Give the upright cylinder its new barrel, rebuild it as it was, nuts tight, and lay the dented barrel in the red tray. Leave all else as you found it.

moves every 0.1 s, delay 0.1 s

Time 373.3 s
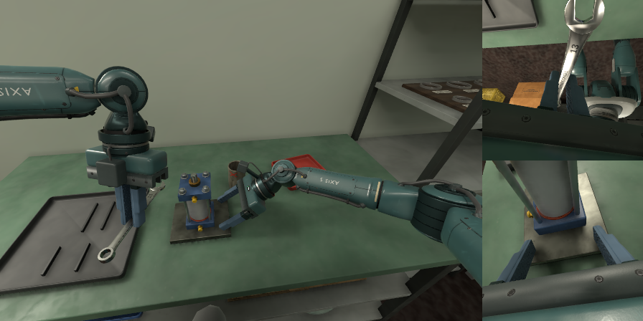C537 R484622350421560489485499599085e587574313 L457579312496594466599500486013e398516290

L570505518500465500500
L566506520500467500500
L549514517501476500500
L528522512501487499500
R504530496 L511526508500496499500
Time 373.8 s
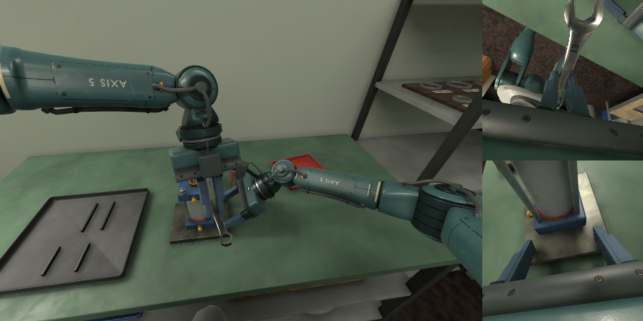C537 R484622350421560489485499599085e587574313 L490581319513594469591501541013e418517301

L501524505500501499500
L498515503
L498506503500501500500
L499502503
hold
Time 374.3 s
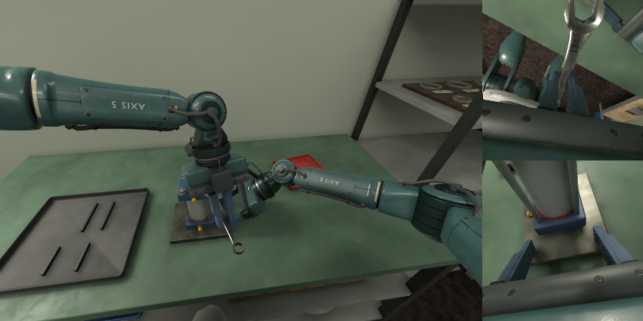C537 R484622350421560489485499599085e587574313 L492589320515594470590500543013e420521303

hold
hold
L500502503
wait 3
L499502505
L499502506
L498502505499500500500
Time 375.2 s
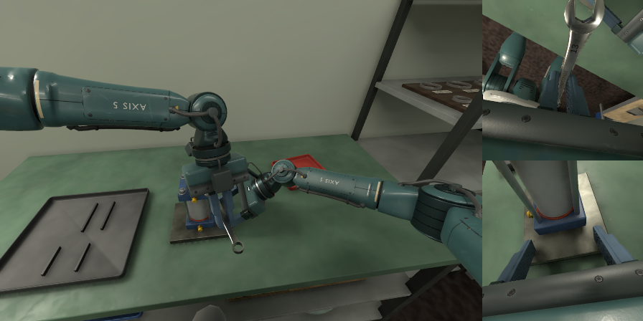C537 R484622350421560489485499599085e587574313 L492590321515594470590500543013e420521303

L498501505
L500501505499499500500
L502501506500498500500
L505501507500494500500
L507501509500490500500
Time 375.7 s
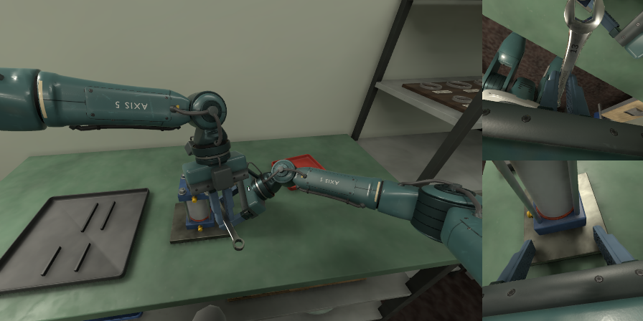C537 R484622350421560489485499599085e587574313 L492590322515594470589500546013e420522304

L508501510500489500500
L507502511500489500500
L505501510500491499500
L502501509500493499500
L499501507
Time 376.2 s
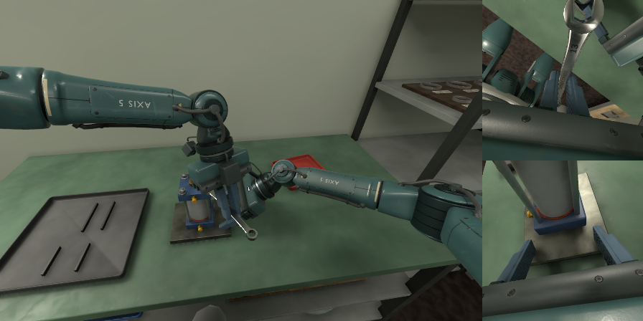C537 R484622350421560489485499599085e587574313 L495590325521594473579500561013e421521304

L497502505
L498502504500501500500
L499502503
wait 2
L498502503
L496503504500501500500
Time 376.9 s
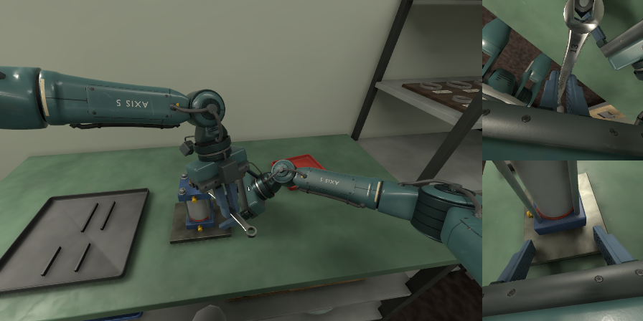C537 R484622350421560489485499599085e587574313 L495590326522594474577500563013e421521304

L495503504499502500500
L495502502499504500500
L493501499499509500500
L490501496500515500500
L488501495500518500500
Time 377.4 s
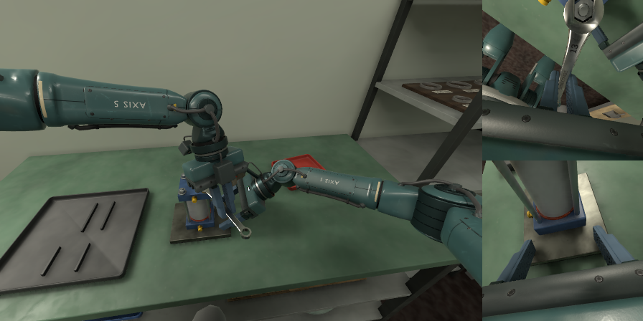C537 R484622350421560489485499599085e587574313 L492590326520594472582500558013e420522303

L486501496499519500500
L486501497499519500500
L485501498499519500500
L485501499499519500500
L485501499499519501500e499498499
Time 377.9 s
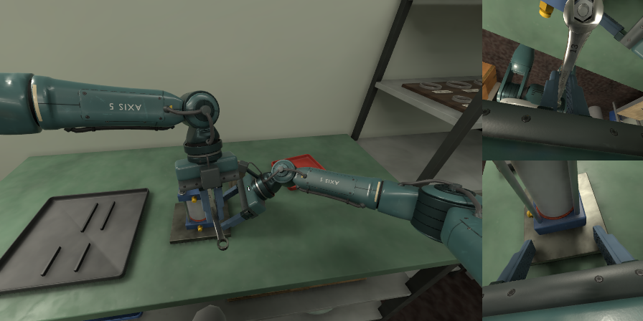C537 R484622350421560489485499599085e587574313 L487590323511594468595499532013e418523303

L484501500499519501500e500497499
L483501501499519501500
L483501502499520501500
L483501504499520501500
L483501505499520500500
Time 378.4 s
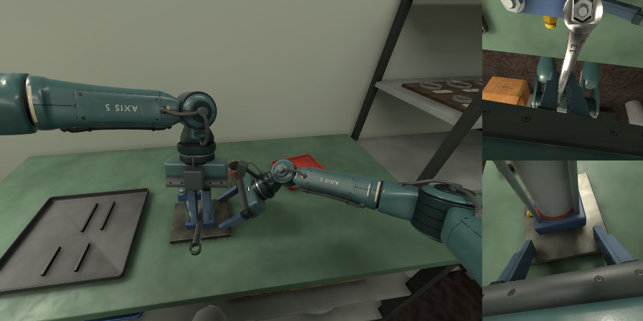C537 R484622350421560489485499599085e587574313 L479590321499594466600500496013e417523303

L483501506499519500500
L483501507499519501500
L482501508500520501500
L483501509500520501500
L483501511500520501500
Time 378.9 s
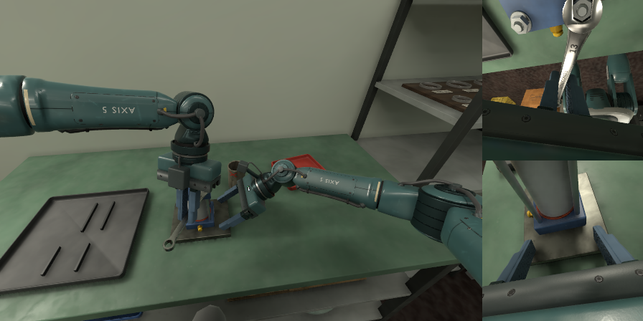C537 R484622350421560489485499599085e586574313 L472590322489594468593499464013e415524303

L483500512499520501500
L484500513499520501500
L484501514500520501500
L485501515500520501500
L485501516500520501500
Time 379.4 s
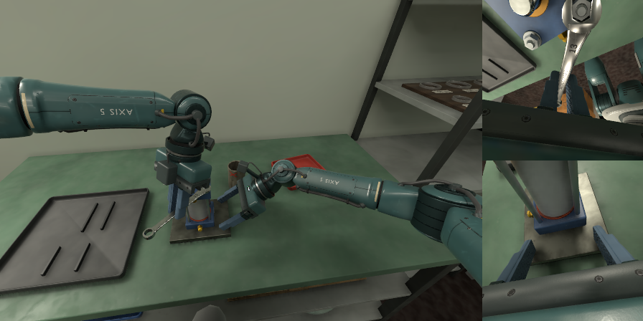C537 R484622350421560489485499599085e586574313 L466590325480594472579499438013e415524302

L486501517500519501500
L490501514501513501500
hold
L495501508
hold
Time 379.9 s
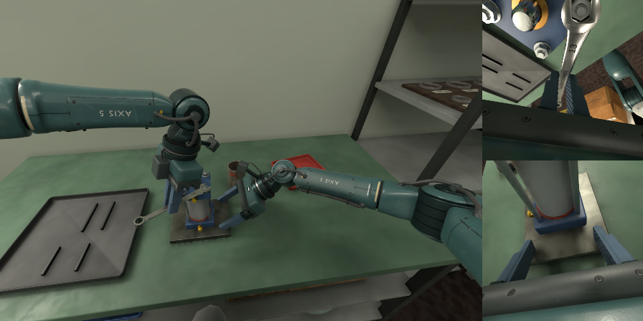C537 R484622350421560489485499599085e586574313 L461590329474594478560498420013e414525303

L496501507501501501500
L499501504501496501500
L501501500501492501500
L501500495501491501500
L499498491500491500500
L497493491e493491494
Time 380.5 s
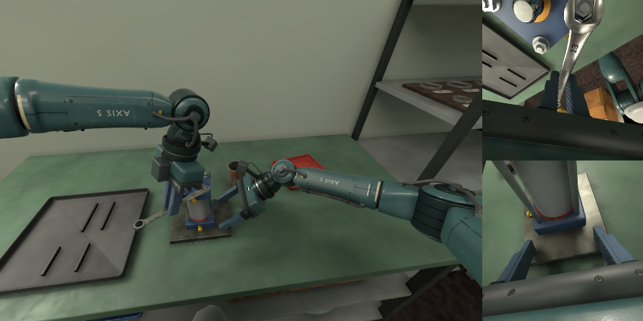C537 R484622350421560489485499599085e587574313 L462590327474594477566500425013e414524302

L494487493
L490480501500503500500
L483478511499509500500
L471485528499520500500
L461495544499529500500
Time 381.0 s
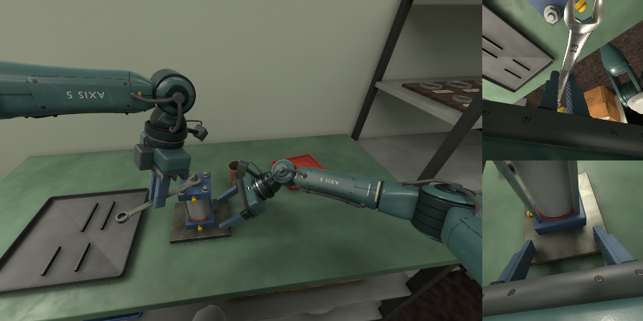C537 R484622350421560489485499599085e587574313 L458581325474594478565500424013e410519298

L457501553499534500500
L459504554500535500500
L471513544500529500500
L483521532500520500500
L494525519500512500500
